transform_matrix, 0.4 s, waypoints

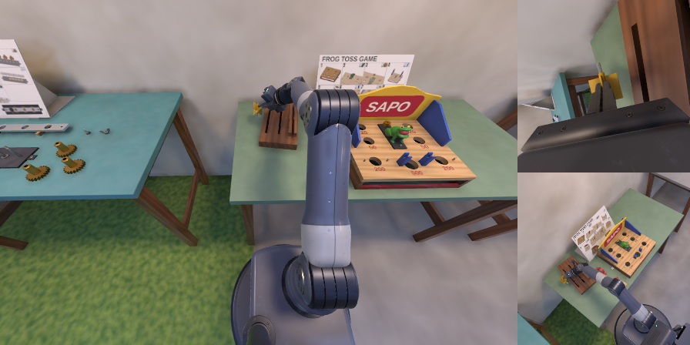R 767 141 93, 51 60 -61, -2 -71 -71, 2. Base. Head 0 53. Camera 16 154 561, 60 0 -80, 0 -100 0
matrix: 0.859 -0.015 0.512 0.767 -0.371 -0.707 0.602 0.141 0.353 -0.707 -0.613 0.093; gripper: 0.002
base: 0.000 0.000 0.000
head: 0.000 0.926

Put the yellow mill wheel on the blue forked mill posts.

matrix: 0.732 -0.201 0.651 0.711 -0.585 -0.676 0.449 0.017 0.350 -0.709 -0.612 0.154; gripper: 0.000
